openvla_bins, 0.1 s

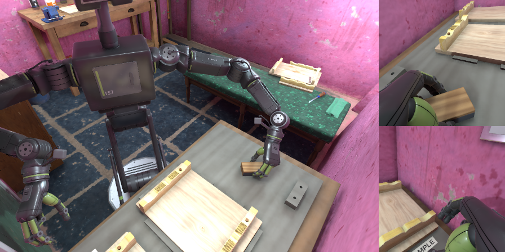R -360 277 603, 41 83 38, -20 49 -85, 56, tips 15 11 124, 23 82 125, 7 82 126, -10 40 66, -22 39 60. L 270 175 922, -45 68 58, -8 -68 73, 44, tips 15 -15 124, 23 -74 125, 6 -75 125, -10 -40 59, -21 -40 54. Base. Camera 797, 1 -72 -69

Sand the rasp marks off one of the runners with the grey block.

128 128 128 128 128 128 149 128 128 128 128 128 128 128 128 128 128 128 128 128 128 128 128 126 126 128 128 128 79 128 128 128 128 128 128 128 128 128 128 128 128 128 128 128 128 128 128
